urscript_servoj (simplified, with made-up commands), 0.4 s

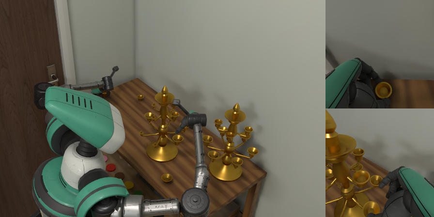R joints 108 30 -73 96 95 -61 44, 523 80 224, -26 44 -86, 84 54 2, 38, tips 15 10 125, 15 83 126, 6 44 74, -10 40 66, -21 39 60. L joints 105 103 -101 99 41 -83 139, 389 717 24, 40 31 -87, 59 -81 -1, 18, tips 15 -23 124, 15 -69 126, 6 -44 69, -10 -40 61, -21 -39 56. Torso joints 157. Base. Camera -166 -1066 1336, 36 71 -61, 90 -44 4
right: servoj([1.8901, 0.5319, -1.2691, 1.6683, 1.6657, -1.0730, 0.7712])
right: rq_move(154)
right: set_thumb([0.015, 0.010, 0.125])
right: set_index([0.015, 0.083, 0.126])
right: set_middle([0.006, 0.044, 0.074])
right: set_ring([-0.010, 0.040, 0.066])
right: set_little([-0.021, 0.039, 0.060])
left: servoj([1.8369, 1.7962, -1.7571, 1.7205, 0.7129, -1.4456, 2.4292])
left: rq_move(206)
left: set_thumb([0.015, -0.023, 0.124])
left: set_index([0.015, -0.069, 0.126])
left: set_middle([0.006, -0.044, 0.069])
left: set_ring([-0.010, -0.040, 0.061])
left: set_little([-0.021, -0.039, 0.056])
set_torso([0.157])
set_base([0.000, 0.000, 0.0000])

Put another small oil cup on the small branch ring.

right: rq_move(153)
right: set_middle([0.006, 0.043, 0.074])
right: set_little([-0.021, 0.039, 0.059])
left: servoj([1.8590, 1.8896, -1.6502, 1.9081, 0.7280, -1.4509, 2.2518])
left: rq_move(246)
left: set_thumb([0.016, -0.030, 0.123])
left: set_index([0.016, -0.061, 0.124])
left: set_middle([0.006, -0.044, 0.065])
left: set_ring([-0.010, -0.040, 0.058])
left: set_little([-0.021, -0.040, 0.054])
set_base([0.000, 0.000, -0.0003])
